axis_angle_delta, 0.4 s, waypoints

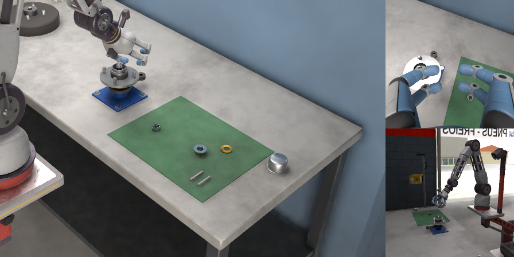R 762 66 182, 65 9 -76, 31 -94 15, 31, tips 18 -25 130, 18 23 130, -18 23 130, -18 -23 130. Base. Camera -210 -1051 1049, 59 53 -61, 70 -72 5

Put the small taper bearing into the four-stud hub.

position: -0.7 -15.5 -0.5; rotation: 0.20 -0.30 -0.93 24.3; gripper: 3.4; thumb: 0.0 0.0 0.0; index: 0.0 0.2 0.1; middle: 0.0 0.2 0.1; ring: 0.0 -0.3 0.1
